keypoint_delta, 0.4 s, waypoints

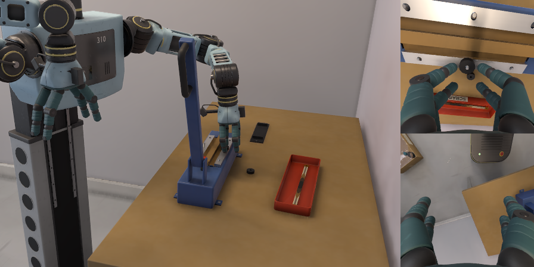R -269 336 854, 0 100 0, 57 0 82, 112, tips 19 -66 131, 19 66 131, -19 66 131, -19 -66 131. L 112 543 1227, 13 99 -2, 16 0 99, 31, tips 18 24 131, 19 -24 131, -19 -24 131, -19 24 131. Base. Camera 640, 1 38 92, 100 -3 0

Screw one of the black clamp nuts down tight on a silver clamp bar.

R500500500 L499500501498500489501500509t500496500i500505500m500505500r500495500 B500500500
